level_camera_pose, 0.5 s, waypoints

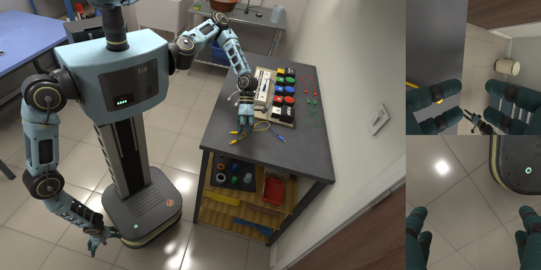R -357 1163 376, 0 100 0, 76 0 65, 112, tips 19 -66 131, 19 66 131, -19 66 131, -19 -66 131. L 240 676 668, 1 75 -66, -11 -65 -75, 23, tips 19 20 109, 19 -20 109, -19 -19 109, -19 20 109. Base. Camera 1612, 7 72 69, 100 -9 0
R411791344500600500576500565112t500500500i500500500m500500500r500500500 L560669417501575434489435425023t500500500i500500500m500500500r500500500 B500500500

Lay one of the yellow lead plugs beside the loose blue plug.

L561681438498600495501495400023m500499500
